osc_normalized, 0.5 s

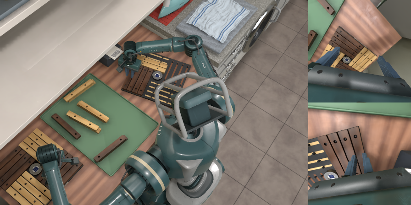R 538 -191 906, 0 1 -100, 93 37 0, 18. L 321 432 1058, 0 0 -100, -53 85 0, 110. Base. Camera -206 563 2399, 31 -41 -86, -73 -68 6

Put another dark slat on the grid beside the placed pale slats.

[-0.361, 0.581, 0.035, -0.002, 0.004, -0.188, 0.23, 0.000, 0.000, 0.000, 0.000, 0.000, 0.000, -1.00, 0.000, 0.000, 0.000]
